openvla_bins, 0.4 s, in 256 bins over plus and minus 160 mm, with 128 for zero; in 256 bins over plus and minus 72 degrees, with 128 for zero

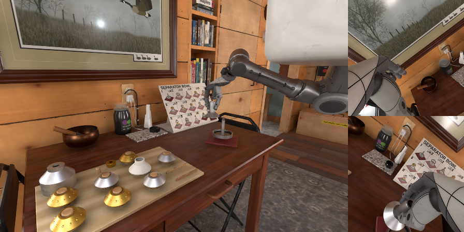R 182 -45 813, 0 97 24, -62 -19 76, 16, tips 16 33 134, 26 66 135, 7 66 135, -11 46 60. L -288 -386 483, 0 97 25, 62 20 -76, 104, tips 9 10 133, 25 -112 135, 7 -113 135, -11 -113 131. Camera 351, 0 -97 -25

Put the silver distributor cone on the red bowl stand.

175 129 154 127 132 130 5 127 128 128 128 128 128 128 128 128 128 128 128 129 128 128 128 128 128 255 128 128 128 128 128 128 128 128 128 128 128 128
